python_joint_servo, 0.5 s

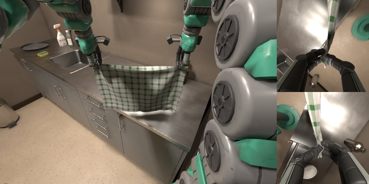R joints 28 0 -3 18 7 32 -6, 462 -379 335, 20 -8 -98, 92 -33 22, 0, tips 0 -8 144, 12 3 146, -12 3 145. L joints -52 5 14 11 -32 32 10, 592 -20 335, 30 -13 -95, -89 33 -32, 0, tips 0 8 144, 12 -2 145, -12 -3 146. Camera 31 -28 593, 74 -25 -63, -32 -95 0
right.servo_j([0.488, -0.001, -0.054, 0.316, 0.128, 0.553, -0.103])
right.gripper.move(0.000)
right.move_thumb(0.000, -0.008, 0.144)
right.move_index(0.012, 0.003, 0.146)
right.move_middle(-0.012, 0.003, 0.145)
left.servo_j([-0.908, 0.087, 0.238, 0.197, -0.557, 0.560, 0.176])
left.gripper.move(0.000)
left.move_thumb(0.000, 0.008, 0.144)
left.move_index(0.012, -0.002, 0.145)
left.move_middle(-0.012, -0.003, 0.146)

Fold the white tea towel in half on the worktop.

right.servo_j([0.529, -0.092, -0.127, 0.380, 0.302, 0.571, 0.210])
right.move_thumb(0.000, 0.027, 0.117)
right.move_index(0.012, -0.027, 0.126)
right.move_middle(-0.012, -0.025, 0.126)
left.servo_j([-0.913, 0.096, 0.256, 0.189, -0.593, 0.540, -0.219])
left.move_thumb(0.000, -0.028, 0.116)
left.move_index(0.012, 0.025, 0.127)
left.move_middle(-0.012, 0.026, 0.125)
